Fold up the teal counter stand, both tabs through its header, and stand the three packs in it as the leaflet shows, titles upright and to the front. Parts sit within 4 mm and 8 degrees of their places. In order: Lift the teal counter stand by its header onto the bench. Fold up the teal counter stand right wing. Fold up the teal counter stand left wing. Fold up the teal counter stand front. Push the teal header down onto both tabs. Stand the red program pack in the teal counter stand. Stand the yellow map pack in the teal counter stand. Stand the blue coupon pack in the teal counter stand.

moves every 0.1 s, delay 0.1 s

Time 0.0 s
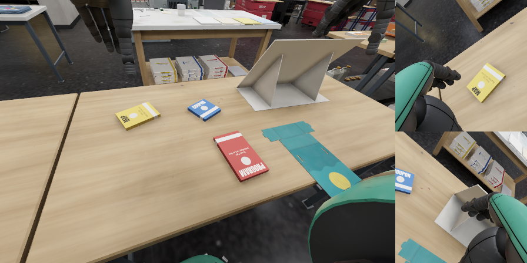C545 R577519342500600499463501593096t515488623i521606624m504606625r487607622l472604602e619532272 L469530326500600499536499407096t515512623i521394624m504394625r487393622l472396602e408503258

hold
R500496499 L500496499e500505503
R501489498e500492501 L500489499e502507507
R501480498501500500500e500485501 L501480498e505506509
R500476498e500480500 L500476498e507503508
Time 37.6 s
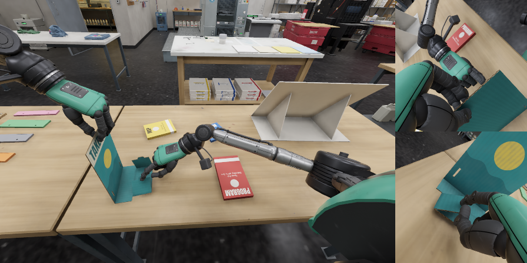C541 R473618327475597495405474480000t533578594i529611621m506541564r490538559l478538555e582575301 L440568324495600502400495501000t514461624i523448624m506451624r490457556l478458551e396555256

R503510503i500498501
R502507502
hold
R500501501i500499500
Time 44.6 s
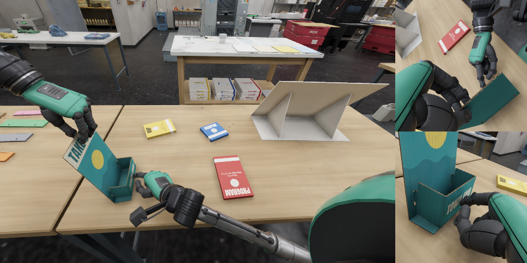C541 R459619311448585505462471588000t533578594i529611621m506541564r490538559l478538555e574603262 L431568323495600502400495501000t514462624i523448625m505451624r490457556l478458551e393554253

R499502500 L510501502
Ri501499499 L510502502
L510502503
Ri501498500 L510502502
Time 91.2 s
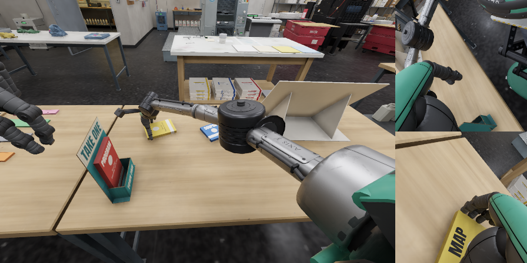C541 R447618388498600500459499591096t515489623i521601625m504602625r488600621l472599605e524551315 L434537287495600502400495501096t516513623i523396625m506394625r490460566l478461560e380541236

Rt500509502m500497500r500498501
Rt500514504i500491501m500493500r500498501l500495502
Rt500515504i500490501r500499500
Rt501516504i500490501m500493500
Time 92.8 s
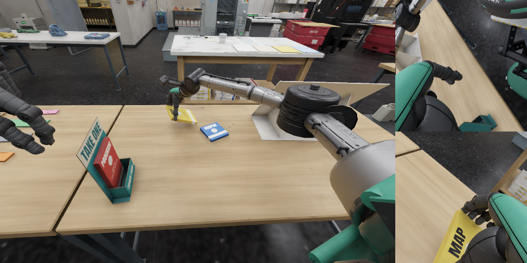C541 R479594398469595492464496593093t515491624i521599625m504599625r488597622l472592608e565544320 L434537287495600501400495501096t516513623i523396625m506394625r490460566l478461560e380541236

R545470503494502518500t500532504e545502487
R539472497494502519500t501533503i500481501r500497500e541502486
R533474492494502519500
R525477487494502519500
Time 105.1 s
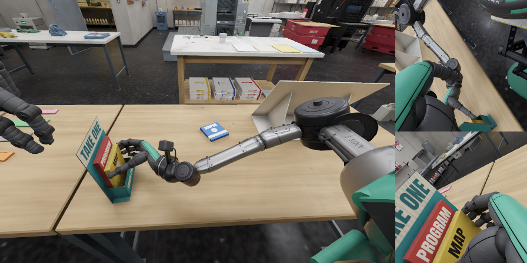C541 R444591323403519482482501598094t516490624i520599624m503599625r487592622l472592608e570550317 L434537287495600501400495501096t516513623i523396625m506394625r490460566l478461560e380541236

R501501500t501499500i500502500m500502500r500502500l500502499
R501501500t501499500i500502500m500502500r500503500l500503499
Rt501498499i500503500m500503500r500504500l500503499
Rt499492496i500510497m500509498r500511499l500510495
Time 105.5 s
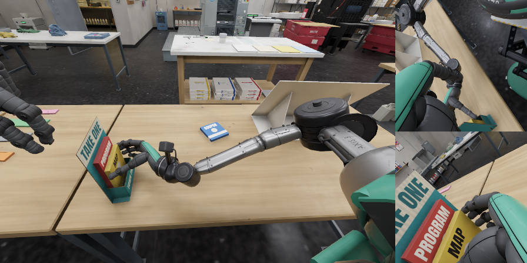C541 R444592323403519482482501598096t517487623i520603624m503602625r487595622l472594607e570551317 L434537287495600501400495501096t516513623i523396625m506394625r490460566l478461560e380541236

Rt499494496m500509497r500514497l500510495
R501500500t499497498i501506497r500513497l500513493
R503499500t501500500i501502499m501503499r500508498l499510494
R509499501t500500501
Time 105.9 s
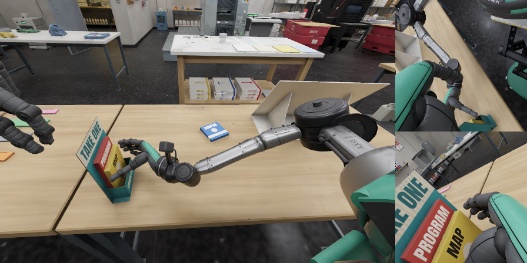C541 R444592323403519482482501598096t516482620i521611621m503611623r487609619l473605602e570551317 L434537287495600501400495501096t516513623i523396625m506394625r490460566l478461560e380541236

R515497503
R523493506
R528486510501499499500t499500499
R530478519505497497500
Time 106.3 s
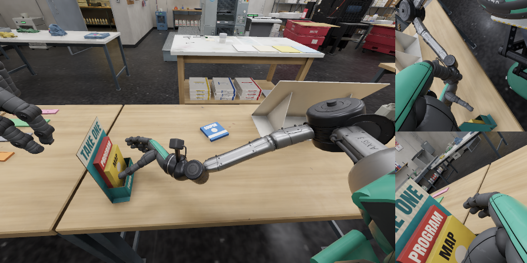C541 R451590325403519482482501598096t516482621i521611621m504612623r487612619l472609599e576549315 L434537287495600501400495501096t516513623i523396625m506394625r490460566l478461560e380541236

R527471530509494496500e532474488
R525468540510492494500
R523470546510490491500
R525475548508491489500
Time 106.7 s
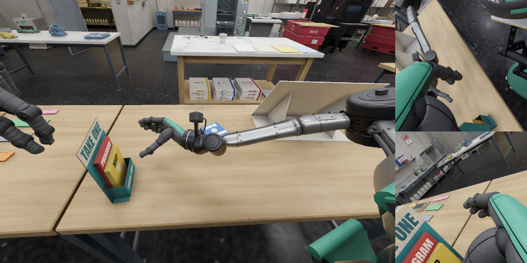C541 R462579337407528477473492596096t515483620i521611621m504611623r487612619l472609599e589541311 L434537287495600502400495501096t516513623i523396625m506394625r490460566l478461560e380541236

R527480549506493487500
R531485548504496486500
R534489546502499486500
R537493544499503487500
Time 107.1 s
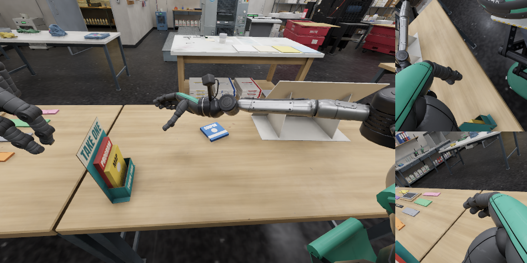C541 R474573356416546471463490592096t515483620i521611621m504611623r487612619l472609599e595538306 L434537287495600501400495501096t516513623i523396625m506394625r490460566l478461560e380541236

R539496541497507487500
R540499536495510487500
R540501531494513487500
R538501525494514487500
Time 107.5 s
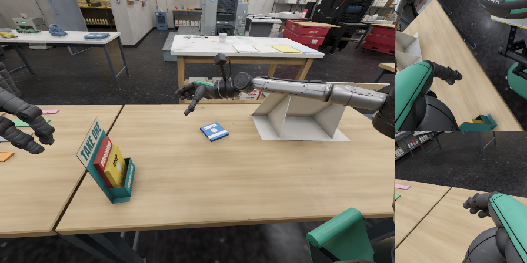C541 R490572372423559476472502596096t515483620i521611621m504611623r487612619l472609599e597533305 L434537287495600501400495501096t516513623i523396625m506394625r490460566l478461560e380541236

R535501520495515487500
R531502513495516488500
R528503509496516488500
R525503505496516488500
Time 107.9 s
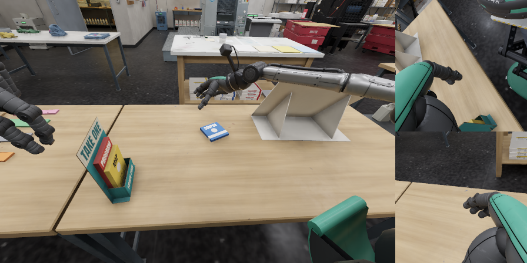C541 R506574381431572489497513599096t515483620i521611621m504611623r487612619l472609599e600527302 L434537287495600501400495501096t516513623i523396625m506394625r490460566l478461560e380541236

R523502502496516488500
R520503499496516488500
R518503498497516488500e499491499
R516504497497516488500
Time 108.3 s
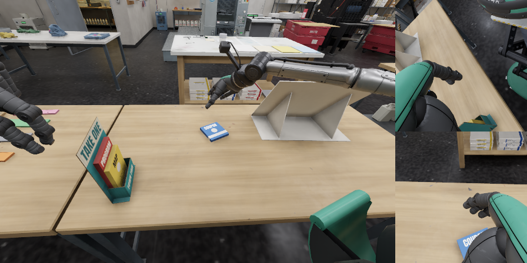C541 R515575382441580498519517597096t515483620i521611621m504611623r487612619l472609599e601526300 L434537287495600501400495501096t516513623i523396625m506394625r490460566l478461560e380541236

R514504496497516488500
R512506495497516488500
R510507495497516487500
R509509496497516487500
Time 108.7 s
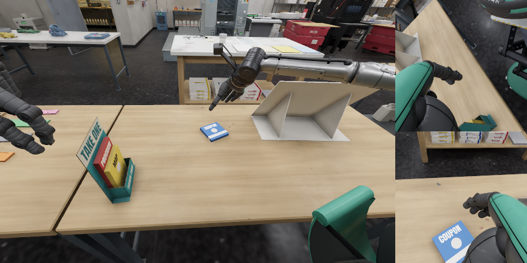C541 R522577381455589507544515589096t515483620i521611621m504611623r487612619l472609599e600523301 L434537287495600501400495501096t516513623i523396625m506394625r490460566l478461560e380541236

R508510497497516488500
R506513499496516488500
R505515502496515488500e472491517
R504519506495515488500e466492519
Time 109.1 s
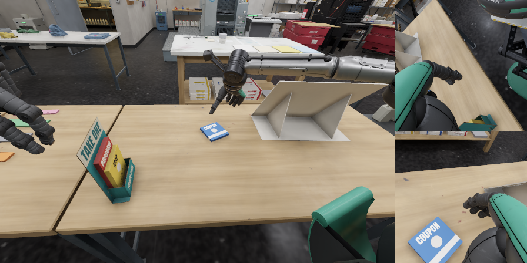C541 R526582381473596511565509575096t515483620i521611621m504611623r487612619l472609599e593520306 L434537287495600502400495501096t516513623i523396625m506394625r490460566l478461560e380541236

R503522510494516488500
R500528515493515488500
R497533520492514488500
R491539520490512489500
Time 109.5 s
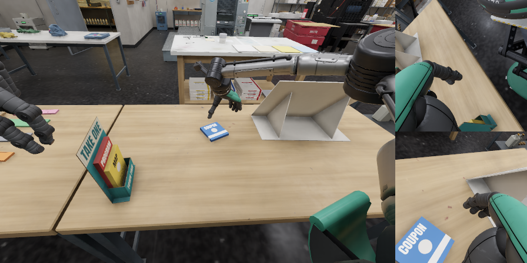C541 R528593387494600505582502557096t515483620i521611621m504611623r487612619l472609599e573520317 L434537287495600502400495501096t516513623i523396625m506394625r490460566l478461560e380541236

R484544516488509490500
R484536509490505493500
R491519503
hold
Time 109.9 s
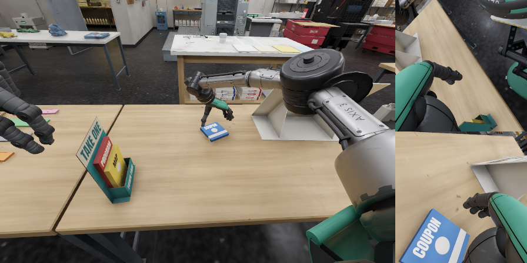C541 R524607391504600492587500549096t515483620i521611621m504611623r487612619l472609599e554530321 L434537287495600501400495501096t516513623i523396625m506394625r490460566l478461560e381541236

R501498499501500500500
R501499500
hold
hold
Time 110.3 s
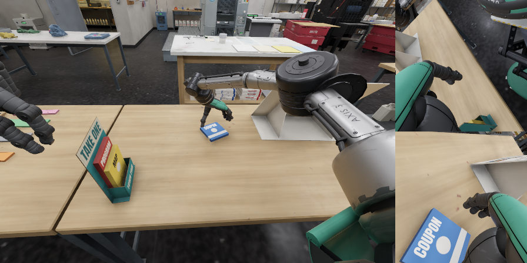C541 R523607391504600493587500549096t515483620i521611621m504611623r487612619l472609599e553530322 L434537287495600502400495501096t516513623i523396625m506394625r490460566l478461560e380541236

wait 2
Rl500501499
Rt500500501i500499501
Rt500502501i501498501m500499500r500484503l500497502
Rt500504502i502496502m501497501r500453495l502470508
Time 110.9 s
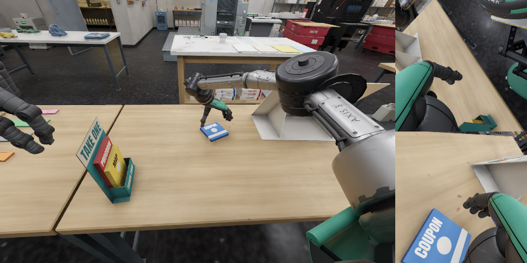C541 R523607391504600493587500549096t515482620i521611621m504611623r487612619l472608600e553530322 L434537287495600501400495501096t516513623i523396625m506394625r490460566l478461560e380541236

Rt500505502i502495502m502496502r502433467l506440493
Rt500504502m502496502r503446450l507436464
Ri501498501r502475454l504461455
Rl501489468
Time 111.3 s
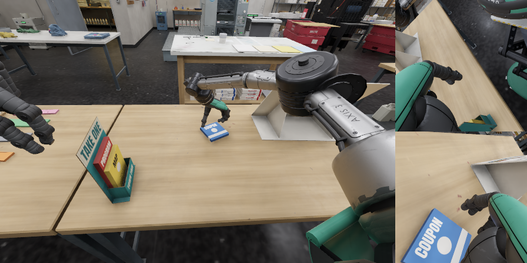C541 R523607391504600493587500549096t515487622i523606624m506608625r489545591l477549595e553530321 L434537287495600501400495501096t516513623i523396625m506394625r490460566l478461560e380541236

Rl500500489
Rl501500498
Rr500500499l501500498
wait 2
Rl500500499
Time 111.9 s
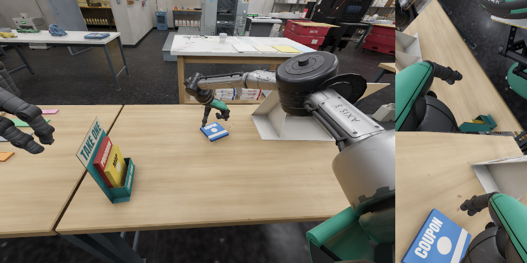C541 R523607391504600493587500549096t515488623i524606624m506607625r490540567l478538561e553530321 L434537287495600501400495501096t516513623i523396625m506394625r490460566l478461560e380541236

Rl500501499
hold
Rl501501499
hold
Rl500500499
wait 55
R494510508
R489519516
R489524515
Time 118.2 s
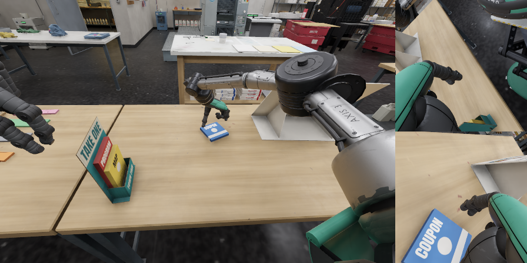C541 R523608392504600493587500549096t515488623i524606624m506607625r490540566l478539560e551531322 L434537287495600502400495501096t516513623i523396625m506394625r490460566l478461560e380541236

R494520509500501500500
R498516504
R500512501t500507501i500493501m500496500
R500508500t500508501i500491501m500494500
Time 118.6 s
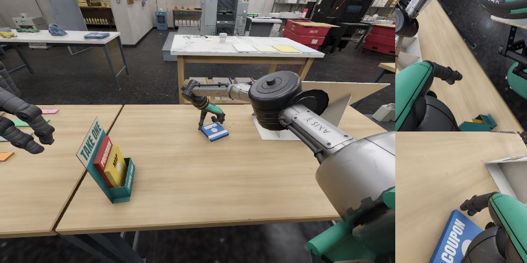C541 R520616397504600492587500548096t515488623i524606624m506607625r490540566l478539560e542540321 L434537287495600501400495501096t516513623i523396625m506394625r490460566l478461560e380541236

R499504500i500493501
R499503500t500502501i500498501m500499500
Rt500514503i500491502m500494501r500500498l501500499e498498499
Rt501526503i499485503m500489501r500500497l501500497
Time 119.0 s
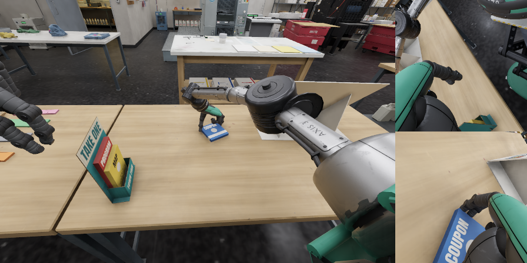C541 R520618397504600493587500548096t515491623i524602624m506603625r490540566l478539560e541542321 L434537287495600502400495501096t516513623i523396625m506394625r490460566l478461560e380541236

R500500499t502536502i499480503m500483501
R500497499t502537501i499479503m500483501r500500497
R501491500500499500500r500500497l501501497
R503483500500497501500
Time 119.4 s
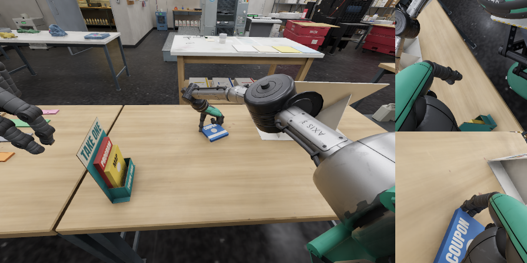C541 R520618397504600492587500549093t515493624i524602625m507602625r490540563l479539557e541540321 L434537287495600501400495501096t516513623i523396625m506394625r490460566l478461560e380541236

R505477499500495502500t502537500m499483500r500500497
R509477498501490505500r500501497l500500498
R511479497501486507500
R511483494501483508500i498478503r500501497l500500498
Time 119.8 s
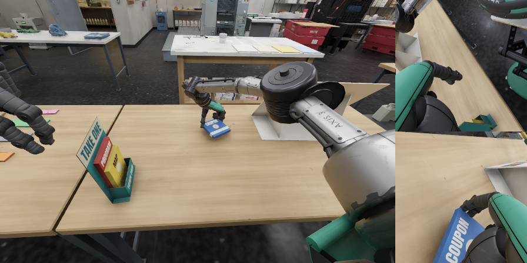C541 R521611396501600493583503555093t515494624i524602625m506602625r490540560l479540554e550534322 L434537287495600501400495501096t516513623i523396625m506394625r490460566l478461560e380541236

R509485492500482509500e544480493
R506487490500482509500e543486490
R504487489500482509500r500501499l500501499e540491489
R501488487501482509500e537494488
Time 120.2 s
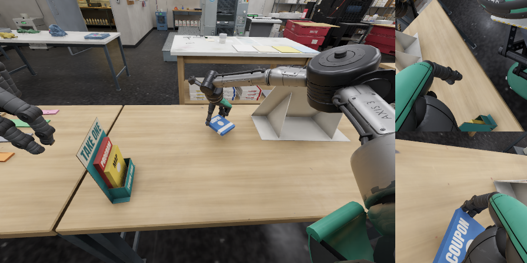C541 R524605393491599493567511574093t515494624i523602625m506602625r490541557l479540552e568526319 L434537287495600501400495501096t516513623i523396625m506394625r490460566l478461560e380541236

R499487487501482509500
R496487486500483510500r500501499l500501499
R492488486500483510500
R487487486501484511500
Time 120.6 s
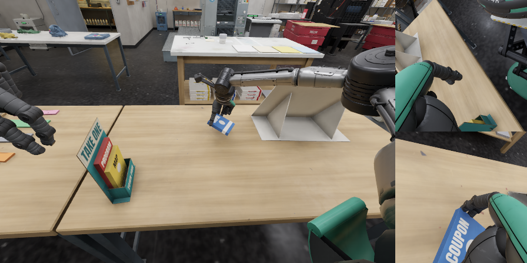C541 R523600387479597490542518589093t515494624i523602625m506602625r490542556l478541551e584525312 L434537288495600501400495501096t516513623i523396625m506394625r490460566l478461560e380541236

R482487485501484512500
R477487485501485513500
R472487485500486514500
R466487486500488516500
